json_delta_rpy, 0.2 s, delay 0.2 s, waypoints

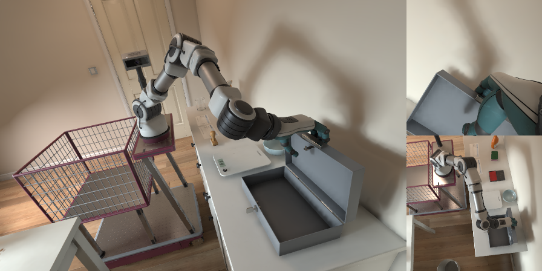R 756 -698 1000, 45 0 -89, 89 0 45, 50, tips 15 14 124, 21 80 125, 4 79 125, -12 80 122. Camera 445 -1082 1304, 9 88 -46, 97 -18 -17

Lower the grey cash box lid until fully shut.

{"arm": {"position": {"x": -69.0, "y": -0.1, "z": -9.9}, "rotation": {"roll": 0.2, "pitch": -6.9, "yaw": 0.4}, "thumb": {"thumb_x": 0.1, "thumb_y": 0.5, "thumb_z": 0.0}, "index": {"index_x": 0.0, "index_y": 0.2, "index_z": 0.0}, "middle": {"middle_x": 0.0, "middle_y": -0.1, "middle_z": 0.0}, "ring": {"ring_x": 0.0, "ring_y": 0.3, "ring_z": 0.0}}}
